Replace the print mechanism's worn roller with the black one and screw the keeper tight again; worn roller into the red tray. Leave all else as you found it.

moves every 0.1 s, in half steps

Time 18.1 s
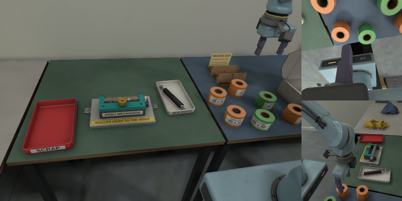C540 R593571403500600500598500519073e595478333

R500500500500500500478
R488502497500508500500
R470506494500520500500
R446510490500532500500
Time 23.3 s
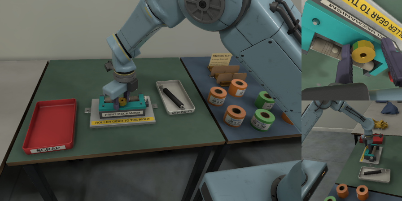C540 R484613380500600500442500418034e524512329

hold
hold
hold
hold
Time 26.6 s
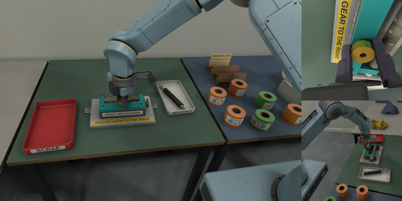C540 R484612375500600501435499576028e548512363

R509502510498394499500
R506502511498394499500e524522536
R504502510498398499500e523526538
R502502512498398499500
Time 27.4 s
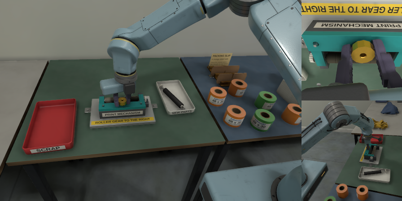C540 R485612379499600500409499458028e555519374

R500502500
hold
hold
R504502502498500499510
R506502501498504499500
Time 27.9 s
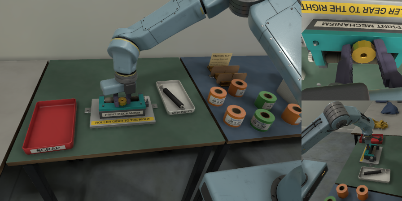C540 R485612379499600500410499457034e556519374

R507500499501524498500
R507498494501548498500
R503500488500576500500e479466458
R502502486500598500500e462452432
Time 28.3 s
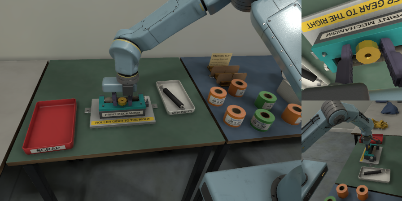C540 R486613377500600500400500500039e554516370

R496496483502606501500e462460436
R495498485502608501500
R493500486500610500500
R487500486501612498500
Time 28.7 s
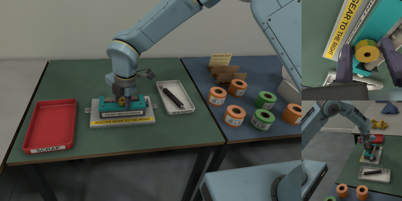C540 R485612374500600500431500573039e547509359

R485500489501614498500
R483500493502616501500
R482500497502618501500
R480500500500618500500
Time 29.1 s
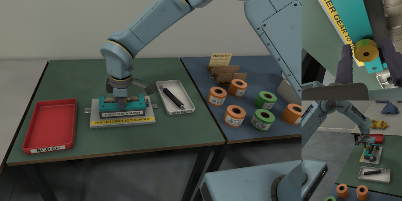C540 R481612373500600500511500599039e541508351

R481500505500620500500
R483500508500620500500
R486500512500620500500
R489500515501618498500
